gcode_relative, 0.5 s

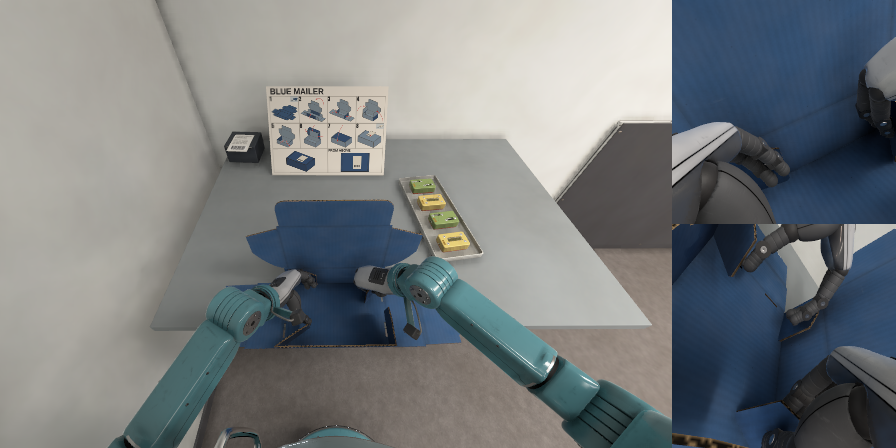R 447 -86 41, 29 -12 -95, 43 90 2, 0, tips 15 39 123, 20 52 125, 5 49 125. L 408 64 53, 0 -42 -91, -100 1 0, 74, tips 15 -2 125, 22 -91 126, 4 -91 125. Base. Head 0 48. Camera 120 0 644, 67 0 -74, 0 -100 0

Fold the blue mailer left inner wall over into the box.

T1 G91 G1 X3.1 Y0.0 Z17.7
T2 G91 G1 X-19.8 Y104.0 Z2.4 A-1.0 B-0.1 C0.1 S74.6
